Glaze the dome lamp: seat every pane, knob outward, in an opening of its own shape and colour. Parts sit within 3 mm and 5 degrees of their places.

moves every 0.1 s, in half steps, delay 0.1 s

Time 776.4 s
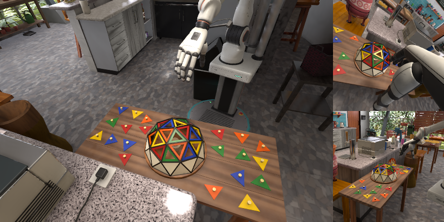C544 R529613437500600500441500419136t521485675i530648677m506649678r482650673l460647646e613516536

hold
Ri499500500m500498500
Ri497500500m500473498r500485502l500497502
Ri494500500m501437479r501441491l502469509
Ri493500499m502424446r502417458l509424494
Rm503446440r503431425l510415454
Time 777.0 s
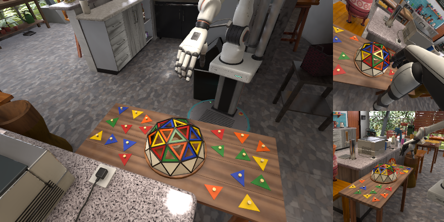C544 R529613437500600500441500419126t521485675i527648677m506615673r482625674l461637651e613516536

Rm502478458r502470436l506447436
Rm501495484r501495467l501486452
R500500500m500499491r501500492l500500482
Ri500501500m500500494r501500497l501502492
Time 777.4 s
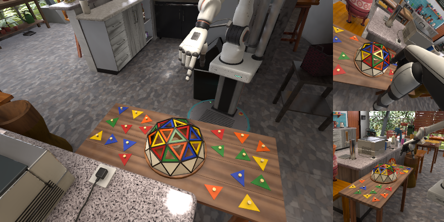C544 R529613437500600500441500419097t521484675i522643678m509562612r485557597l469554593e614516536

R509508494t500506501i500496500m500500495
R522520481500498500500t500511501i500490500
R535536468500492500500t500513501i500488500
R542548458500486500500t500513500i500489500
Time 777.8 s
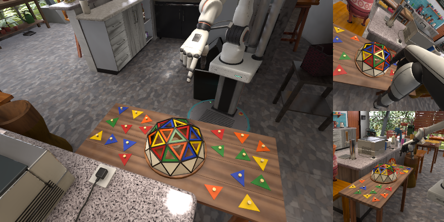C544 R531616435500600501442501419088t522491676i522637678m509562605r486557594l470556585e613516535

R545554458498480499500t500512500i500488500
R544556459498476499500t500512500i500488500
R544560459498476499500t500513500i500489500
R541562460498476499500t500512500i500488494
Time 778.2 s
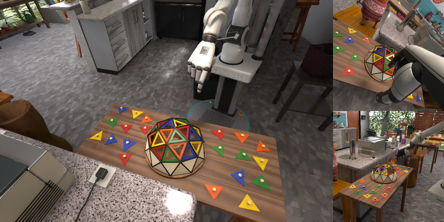C544 R540627425500600501454501411063t522507677i522621678m509562605r486557594l470556585e607516529

R539562463497476498500t500510499i499488488
R539564463497474498500t500509494i501488481
R535564465496476499500t500510486i502490485
R534564467496478499500t501508483i502490491
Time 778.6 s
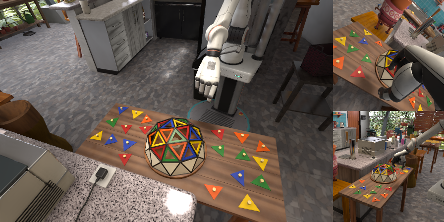C544 R548639418501600501469502405043t522520676i522606669m509562605r486557594l470556585e600517519

R531564470498478499500t500503491i502491497
R530564472498476499500t501505491i501494499
R530566472496476499500t501510495
R528568473496476499500t502511495
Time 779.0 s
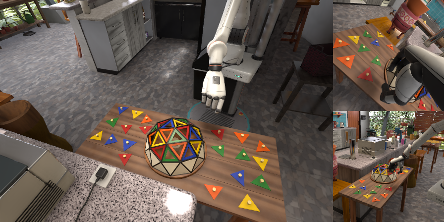C544 R555654410501600502487502401027t522529660i524594656m509562605r486557594l470556585e594520506

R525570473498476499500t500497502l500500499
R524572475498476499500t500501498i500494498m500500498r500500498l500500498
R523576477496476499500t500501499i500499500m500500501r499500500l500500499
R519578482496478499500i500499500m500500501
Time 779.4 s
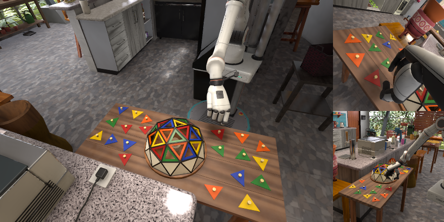C544 R562672404501600502508502400020t523535656i525591656m509561605r486557594l470556584e587528492

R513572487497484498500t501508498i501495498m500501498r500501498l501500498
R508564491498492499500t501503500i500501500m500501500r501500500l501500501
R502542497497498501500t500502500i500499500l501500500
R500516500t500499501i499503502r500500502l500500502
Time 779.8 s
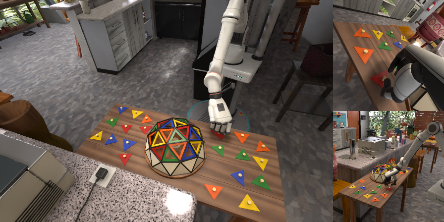C544 R566689400501600501520501402011t524543653i525588655m509562603r486557592l470556583e580537480

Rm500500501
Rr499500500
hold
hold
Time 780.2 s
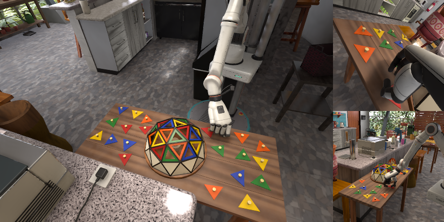C544 R566691400501600500520500402013t524542654i525591657m509562605r486557594l470556585e580539479

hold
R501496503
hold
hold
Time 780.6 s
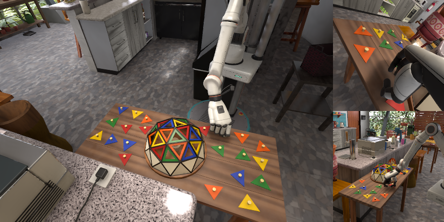C544 R566691400501600500520500402013t524542654i525591657m509562605r486557594l470556585e580539479

R499494502
R498472503501502498500
R495450504501506498500
R495434504504514498500
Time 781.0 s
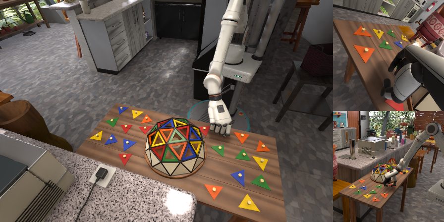C544 R566688400501600500520500402013t524542654i525591657m509562605r486557594l470556585e580537480

R495432504507524497500
R496442502508528498500
R496452502507526500500
R494462501507524500500
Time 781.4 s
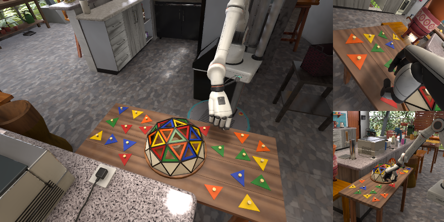C544 R564676401503600503507503400013t524542654i525591657m509562605r486557594l470556585e586530489

R496468502506520499500
R499474502506518499500
R498476503504516501500
R496476502504516501500
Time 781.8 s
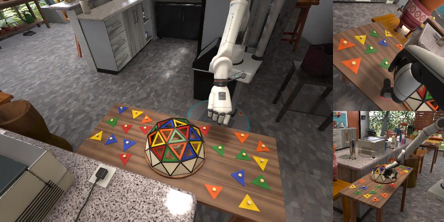C544 R564668401505600508488508401013t524542654i525591657m509562605r486557594l470556585e590526493

R496476502504516501500
R499478502506514499500
R499476502506514499500
R496474502506518502500
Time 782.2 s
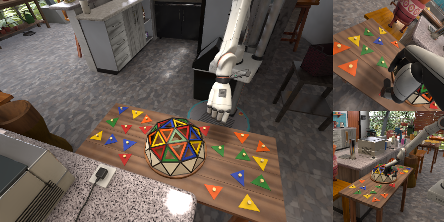C544 R563663401506599510476511404013t524542654i525591657m509562605r486557594l470556585e593524496

R495472504506520502500
R493466503509524501500
R492460504509528501500
R491454503509532504500
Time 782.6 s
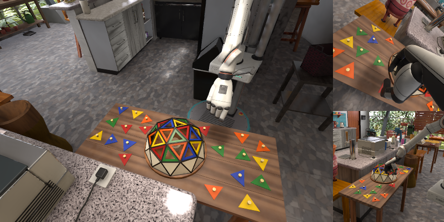C544 R562657401508599514462516409013t524542654i525591657m509562605r486557594l470556585e596523499

R489452505511532505500
R487450506511534505500
R486450507511534505500
R486450507510534507500
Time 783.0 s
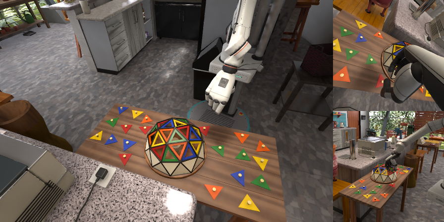C544 R560647402510598519440521423013t524542654i524591657m509562605r486557594l470556585e598521502

R482454510507536507500
R474472514506536509500
R467494517506536509500
R471520515504534508500
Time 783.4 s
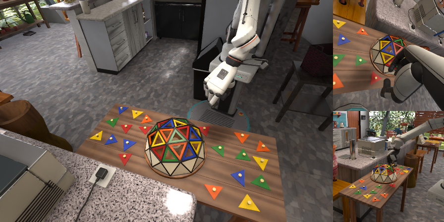C544 R555638404510597520421520443013t524542654i524591657m509562605r486557594l470556585e600521502

R477540513502534508500
R485548512501536510500
R489550510501534510500
R492550509499534509500
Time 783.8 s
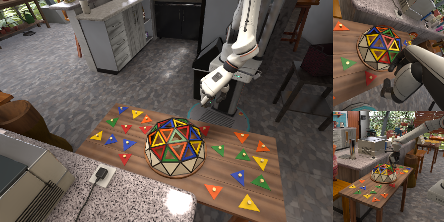C544 R550645406509598519407515467013t524542654i524591657m509562605r486557594l470556585e598523496

R492550509496534509500
R492548509495534511500
R495548508495534508500
R495548508493536507500
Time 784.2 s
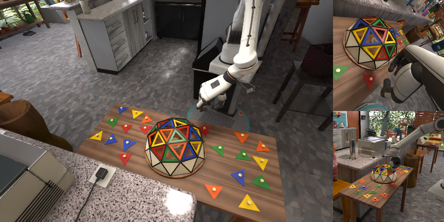C544 R547656408507599514401508492013t524542654i524591657m509562605r486557594l470556585e597528487

R495548508492536509500
R496548507493534507500
R496548507493534507500
R494548506494534506500
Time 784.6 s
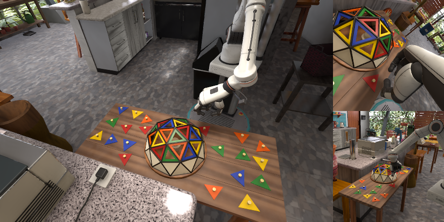C544 R546667408504600508402502519013t524542654i524591657m509562605r486557594l470556585e596534478

R495550508494534506500
R496558507492534504500
R496566507492534504500
R494566506494522501500
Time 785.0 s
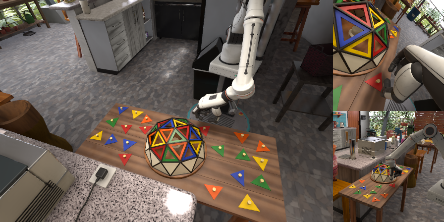C544 R545679409501600502410500544013t524542654i524591657m509562605r486557594l470556585e594542469

R497558505497512501500
R499532504
R499508502
hold
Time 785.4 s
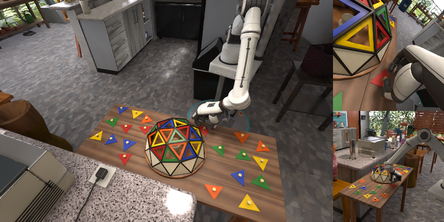C544 R544691409499600500416500555013t524542654i524591657m509562605r486557594l470556585e592550463

hold
R506506499
R509514494498498499500t500503500i500497500
R508516496t500505500i501495500
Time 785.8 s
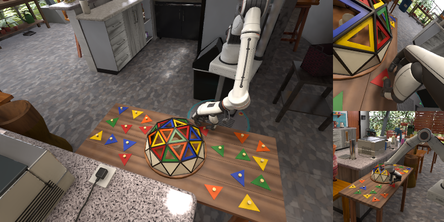C544 R544691409499600499416500554013t524542654i524591657m509562605r486557594l470556585e592550463

R503514499500498500500i501495500
Ri501495500
Rt500502501i500495500
Rt500502500i500495500
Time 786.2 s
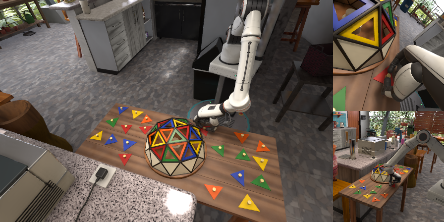C544 R545695408499600499415500553006t524547654i526586657m509562605r486557594l470556585e593552461

Rt500503500i500494500
Rt500504500i501494500
Rt500499500i500499499
Rt500501499i500498498m500500499r500500499l500500499
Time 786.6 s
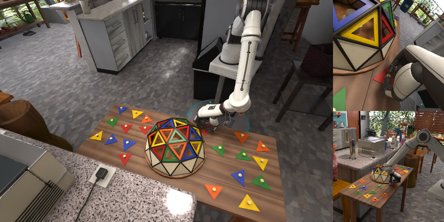C544 R545694408500600499415500553001t524549655i526581658m509562605r486557594l470556585e593552461

Rt500503498i500497497m500499495r500500496l501500496
hold
R501488503t501504499i501496499m500500495r500500496l501501496
R499474502m500500495r500500496l501501496
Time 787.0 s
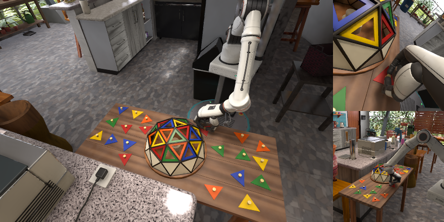C544 R545694408500600499415500553000t524549654i526580656m509561602r486557591l470556582e593552461

R496452502r500501496
R493434503498502499500m500500496r500501496l500501497
R491414503495504497500t500504498m500500496r500501496l500501497
R483400503494504494500
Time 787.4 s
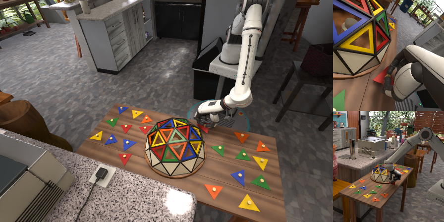C544 R545687408500600499415500553000t525549655i526580657m509561596r486557586l470557578e593546466

R476394504492506490500m500501497r500501497l500501498
R471394505490508486500
R465396506490510486500m500502499r499502499
R460398503490510486500
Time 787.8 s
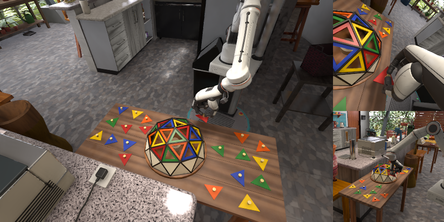C544 R541663408506599492419510557000t524550654i526580657m509562592r486558582l469559575e592535478

R456400502488510485500
R448402502488510485500
R441406502488510485500
R434414502490510486500
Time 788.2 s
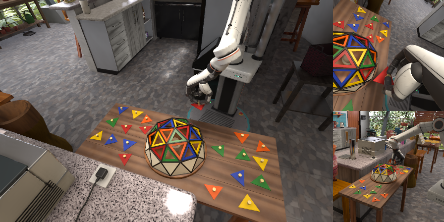C544 R531641408516597482425524562000t524550654i526580657m509564591r485559582l469559575e589529489

R423424500490508486500
R413440498488508485500
R401462497488510485500
R398490495491510485500
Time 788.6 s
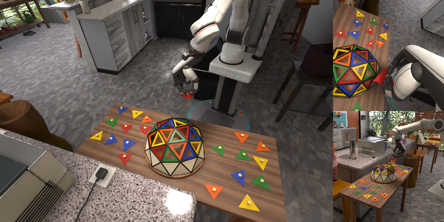C544 R515624407525593472433537564000t524550654i526580657m509564591r485559582l469559575e582530491

R400524492491508485500
R407552492488508485500
R422574492488508485500
R436586492490510486500
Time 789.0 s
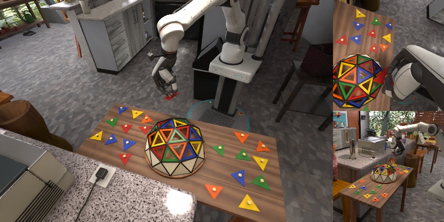C544 R494627405534587465443549565000t524550654i526580657m509564591r485559582l469559575e565542484

R451598487490508489500
R465598484491506492500
R483582482493504496500
R497564483496504499500
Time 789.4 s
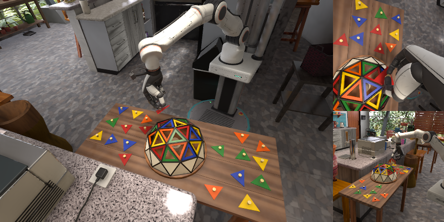C544 R484644402541581458451558565000t524550654i526580657m509564591r485559582l469559575e553559479

R504534491t501503499r500501499
R505512496
hold
hold
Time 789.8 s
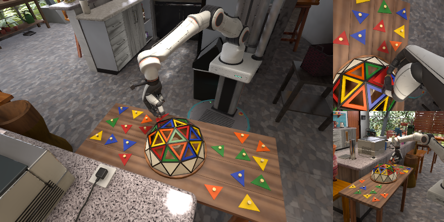C544 R482656399541579455453561564001t524550654i526580657m509564591r486560582l469559574e551563478

hold
hold
R503498502
hold
hold
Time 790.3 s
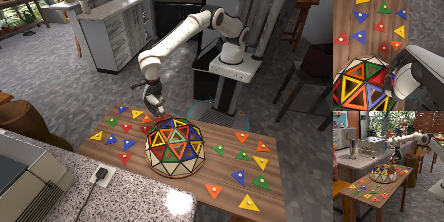C544 R482656399541580455453560564001t525550654i526580657m509564591r486560582l469559574e551563478

hold
R503506492506502499500
R505512484510504499500
R509518482510504499500
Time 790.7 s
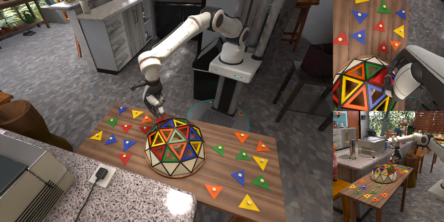C544 R483657398541581457454559566001t525550654i526580657m509564591r486560582l469559574e551564477

R510514488507504500500
R507510493
R505506496
R505506496
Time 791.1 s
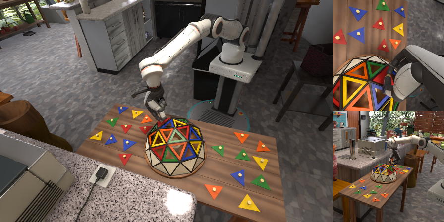C544 R484660395540583460455556570001t525550654i526580657m509564591r486560582l469559574e550571473

R507506497
hold
hold
Rt501503499i500497498
Rt500501500i500499500
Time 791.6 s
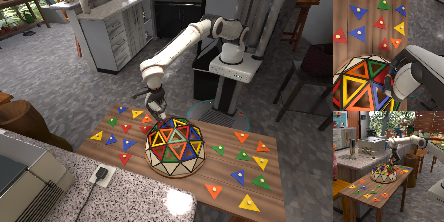C544 R485661394540582460455556570001t525550654i526580657m509564591r486560582l469559574e551572472

Rt500499500i500501500
Rt500498500i500501500
Rt500498500i500502500
Rt500497500i500502500
Rt500495500i499507500m500499502r500499502l500499502
Rt500496500i499507499m500499507r500500504l501497504
Rt500499500m500499510r500500505l500499503
Rm500500508r500500505l500500502
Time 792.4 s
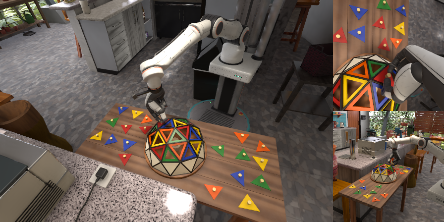C544 R485661394540582460455556570010t524544654i525587657m509563594r486559584l469557576e551572472

R501496503t500499500i500502500m500500506r500500505l500500502
R496490507t500498500i499502500r500500503l501500503
R490480515m500500503r500500503
R479468529501498503500r500499502l501500502
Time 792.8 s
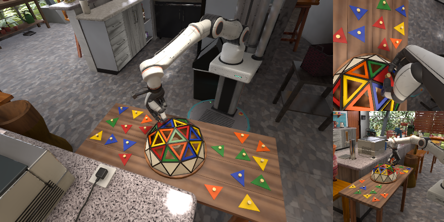C544 R484661395540582460455556570012t524543654i525591656m509562604r486559590l469557580e551571472

R468462541500496507500r500499502l500500502
R460476553499492516500l500500502
R458496561500488526500r500499502l500499502
R459516562500486533500
